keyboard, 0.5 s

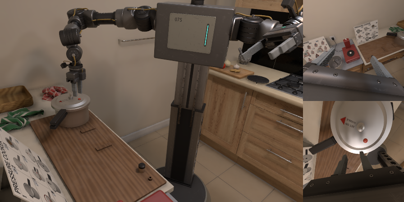R -363 519 1099, -1 100 -6, 25 6 97, 38. L 318 160 650, -79 51 -33, -20 30 93, 110. Base. Camera 1584, 2 45 89, 100 -5 0

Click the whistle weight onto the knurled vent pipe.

R> d62 f19 s56 k6 q19 j2 z7
